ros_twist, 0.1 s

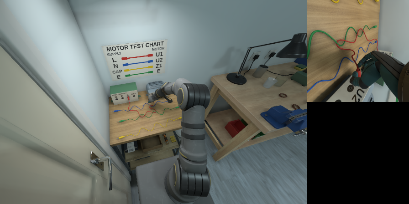R 598 -14 60, 62 -21 -76, -5 95 -31, 8, tips 15 25 90, 15 54 92, 6 37 62. Base. Head -14 48. Camera 16 139 693, 65 -17 -74, -25 -97 0

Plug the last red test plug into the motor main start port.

twist: {linear: {x: 0.023, y: -0.003, z: -0.001}, angular: {x: 0.00, y: 0.00, z: 0.00}}
gripper: {position: 0.008}
thumb: {thumb_x: 0.000, thumb_y: 0.000, thumb_z: 0.000}
index: {index_x: 0.000, index_y: 0.000, index_z: 0.000}
middle: {middle_x: 0.000, middle_y: 0.000, middle_z: 0.000}
cmd_vel: {linear: {x: 0.000, y: 0.000}, angular: {z: 0.00}}
head: {pan: 0.00, tilt: 0.00}
